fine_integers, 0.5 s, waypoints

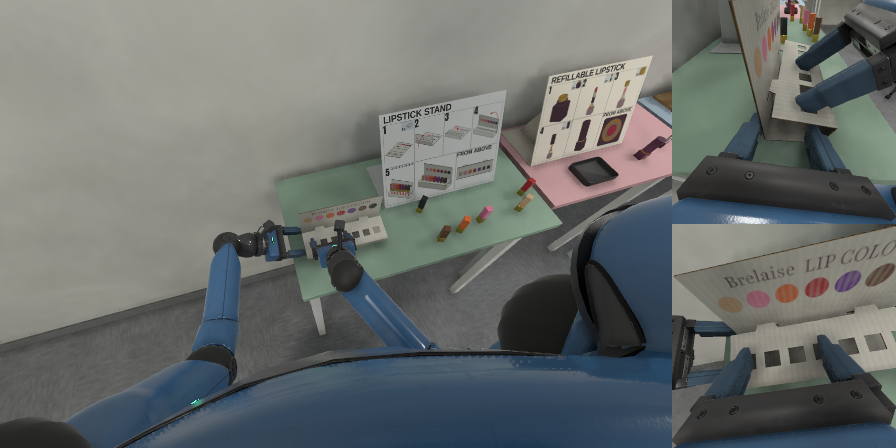R 479 -94 54, 77 1 -64, 1 -100 0, 89. L 507 -20 24, 7 -90 -43, -99 0 -16, 61. Base. Camera 94 -16 797, 50 -13 -86, -24 -97 0
47900,-9417,5364,-28420,-203,-13293,8937,50722,-1988,2423,14859,-16487,11034,6078,0,0,0

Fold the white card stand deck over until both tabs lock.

49028,-9433,4622,-28463,-215,-13238,8939,50504,-2070,1626,14891,-16743,10961,6094,4,4,4
